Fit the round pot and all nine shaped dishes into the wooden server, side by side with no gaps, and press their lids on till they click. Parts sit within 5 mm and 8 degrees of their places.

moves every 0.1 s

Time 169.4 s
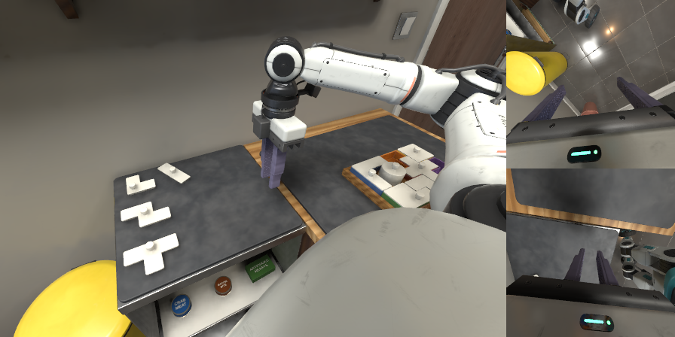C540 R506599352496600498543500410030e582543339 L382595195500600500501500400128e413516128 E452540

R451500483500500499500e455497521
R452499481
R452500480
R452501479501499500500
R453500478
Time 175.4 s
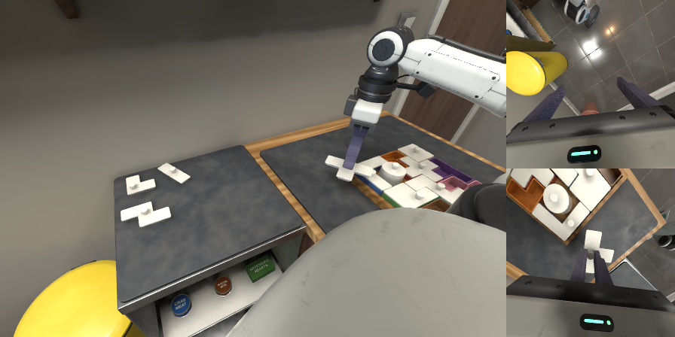C540 R562597366499600500450499414016e610543309 L382595195500600500501500400128e413516128 E452540

R552500512500511499500
R552500512500512499500
R552500511500512499500
R552500510501511499500e505502491
R552500510501511500500
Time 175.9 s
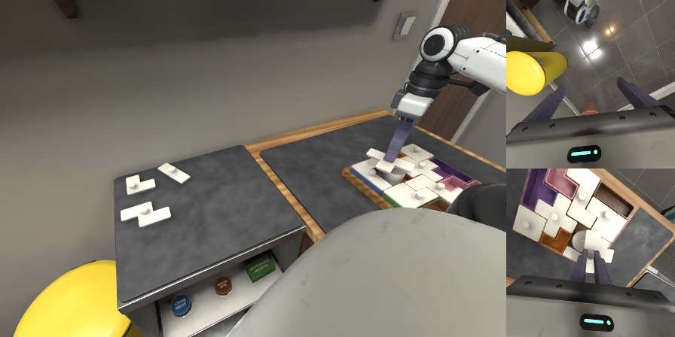C540 R591597372499600500432500427016e614543302 L382595195500600500501500400128e413516128 E452540

R552500509500512499500
R552499509500512499500
R552500508501511499500
R552502507501511499500
R551504507500512499500
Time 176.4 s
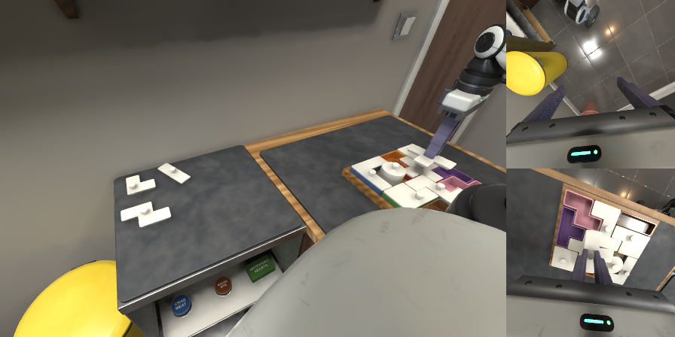C540 R620597376499600500417499444016e614542302 L382596195500600500501500400128e413516128 E452540

R549511507500511499500
R545517506501510498500
R531518504501507498500
R515516503
R505510502500501499500
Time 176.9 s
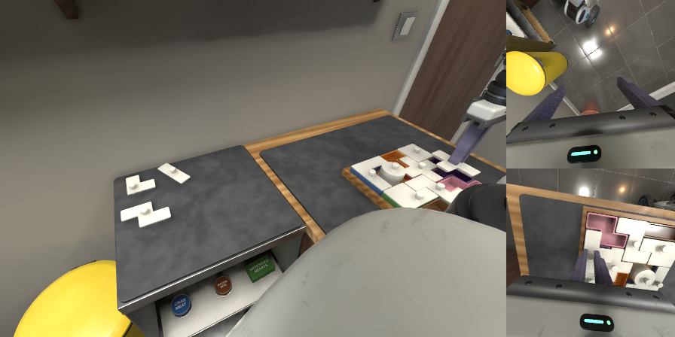C540 R640605378500600500410500457016e611542309 L382595195500600500501500400128e413516128 E452540

hold
hold
hold
R499504501
R499509501501500500500
